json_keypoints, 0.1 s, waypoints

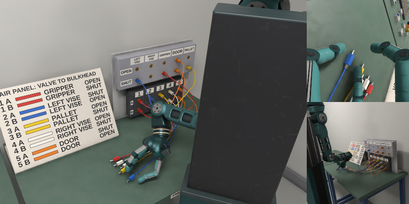R -4 305 41, -69 45 -56, 24 88 42, 55, tips 0 -35 152, 31 18 153, -32 18 153. Base. Camera -675 63 739, 83 23 -50, 29 -96 5
{"arm": {"points": [78.5, 250.5, 108.4, -13.3, 272.2, 25.3, 4.4, 337.7, 56.4], "thumb": [0.0, -34.8, 152.3], "index": [30.6, 17.6, 152.5], "middle": [-31.8, 18.3, 152.8]}, "base": [0.0, 0.0, 0.000]}

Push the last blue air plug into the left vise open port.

{"arm": {"points": [97.5, 246.2, 115.5, 6.1, 270.4, 32.8, 24.1, 334.7, 64.8], "thumb": [0.0, -35.6, 152.2], "index": [31.2, 17.7, 152.5], "middle": [-30.9, 17.4, 152.3]}, "base": [0.2, 0.0, 0.001]}
